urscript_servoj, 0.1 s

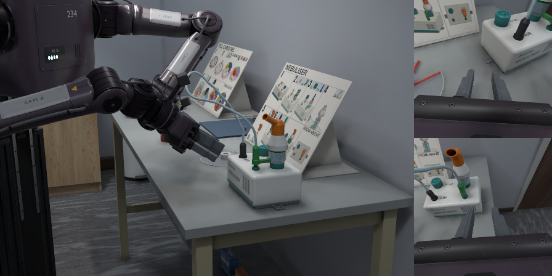R joints 42 37 -49 106 -42 -27 -113, 576 5 978, 56 61 -55, 73 -68 0, 31. L joints 84 43 -132 126 -70 -90 19, 430 249 864, 83 24 -50, 28 -96 0, 31. Torso joints 733. Base. Camera 1159 -995 1312, -50 82 -27, 86 51 -1
servoj([0.7359, 0.6538, -0.8618, 1.8555, -0.7281, -0.4776, -1.9675]) # right
rq_move(183) # right
servoj([1.4629, 0.7489, -2.3109, 2.1909, -1.2241, -1.5623, 0.3268]) # left
rq_move(183) # left
set_torso([0.733])
set_base([0.000, 0.000, 0.0000])

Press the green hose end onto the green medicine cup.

halt
